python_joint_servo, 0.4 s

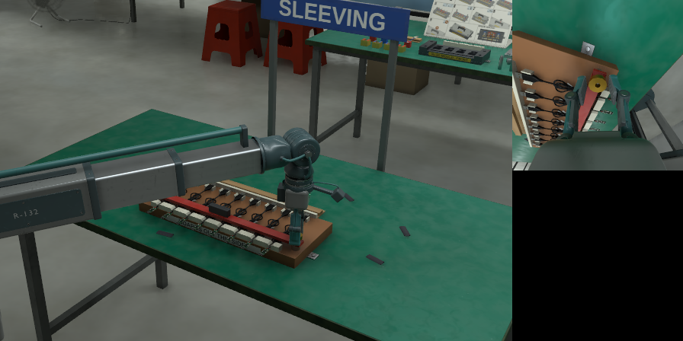R joints 4 93 155 155 0 -93 31, 818 -52 71, 0 0 -100, -58 -82 0, 38. Torso joints 546. Base. Camera 186 -1218 903, 37 81 -45, 91 -41 1
arm.servo_j([0.069, 1.627, 0.155, 0.155, 0.002, -1.628, 0.547])
arm.gripper.move(0.038)
torso.move(0.546)
base.move(0.000, 0.000, 0.000)

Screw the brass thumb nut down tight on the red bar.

arm.servo_j([0.068, 1.627, 0.155, 0.156, 0.000, -1.629, -0.625])
